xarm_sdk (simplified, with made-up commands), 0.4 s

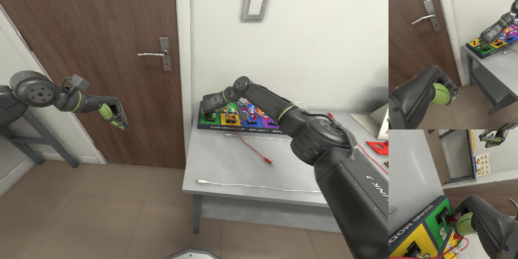R 681 4 49, 52 15 -84, -28 96 0, 0, tips 12 38 123, 16 59 126, 6 45 63, -10 43 56, -22 42 51. L 461 286 143, -3 -39 -92, -100 9 0, 0, tips 14 -38 125, 18 -50 125, 7 -44 72, -10 -41 64, -21 -40 58. Base. Head 6 42. Camera 104 11 465, 74 7 -67, 10 -100 0
right.set_servo_cartesian([681.2, 4.3, 48.7, 180.0, 33.0, -163.7])
right.set_gripper_position(0)
right.move_thumb(11.7, 38.3, 123.1)
right.move_index(15.7, 58.8, 125.6)
right.move_middle(6.2, 44.8, 62.7)
right.move_ring(-10.3, 43.4, 56.0)
right.move_little(-22.0, 42.0, 50.7)
left.set_servo_cartesian([460.8, 286.3, 142.7, -179.9, -23.0, -95.2])
left.set_gripper_position(0)
left.move_thumb(13.9, -38.3, 124.5)
left.move_index(18.0, -49.5, 125.1)
left.move_middle(6.6, -43.5, 71.8)
left.move_ring(-10.0, -40.7, 64.3)
left.move_little(-21.1, -39.7, 58.0)
base.move(0.0, 0.0, 0.0)
head.move(5.7, 42.0)

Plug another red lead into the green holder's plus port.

right.set_servo_cartesian([659.3, -3.3, 93.6, 180.2, 32.9, -163.5])
right.set_gripper_position(85)
right.move_thumb(14.1, 30.0, 123.9)
right.move_index(15.5, 65.2, 124.7)
right.move_middle(6.2, 43.8, 66.7)
right.move_ring(-10.3, 42.4, 59.0)
right.move_little(-22.0, 41.0, 53.7)
left.set_servo_cartesian([461.7, 285.8, 142.5, -179.6, -22.9, -95.3])
left.move_thumb(15.0, -41.5, 123.7)
left.move_index(17.9, -51.5, 125.0)
left.move_middle(6.5, -43.5, 71.7)
left.move_ring(-10.0, -40.7, 64.0)
left.move_little(-20.8, -39.7, 58.0)
base.move(0.1, 0.0, 0.0)
